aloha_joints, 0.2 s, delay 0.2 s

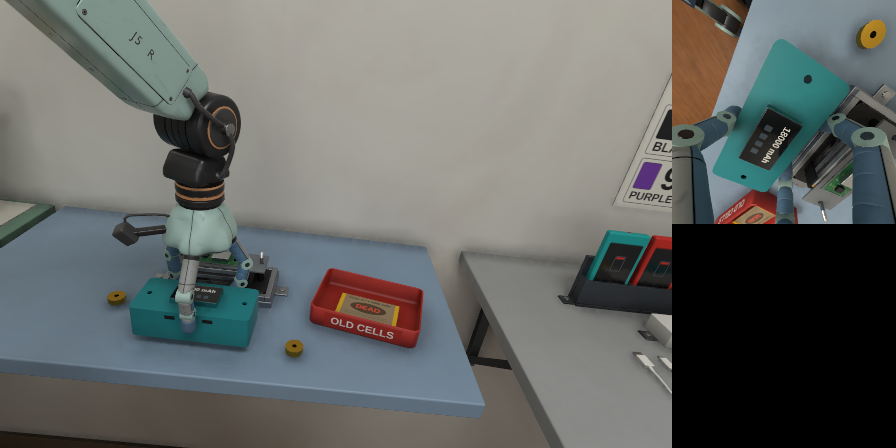R joints 25 24 100 6 48 -27, 436 -208 902, 0 0 -100, 100 -3 0, 81, tips 0 -59 147, 36 24 146, -36 23 146. Torso joints 221. Camera -53 -348 1275, 90 -7 -44, -2 -99 12
[0.434, 0.417, 1.737, 0.099, 0.834, -0.463, 0.57, 0.000, -0.059, 0.147, 0.036, 0.024, 0.146, -0.036, 0.023, 0.146, 0.221]

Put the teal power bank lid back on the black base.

[0.434, 0.363, 1.654, 0.089, 0.972, -0.447, 0.46, 0.000, -0.042, 0.146, 0.032, 0.014, 0.145, -0.030, 0.009, 0.144, 0.221]
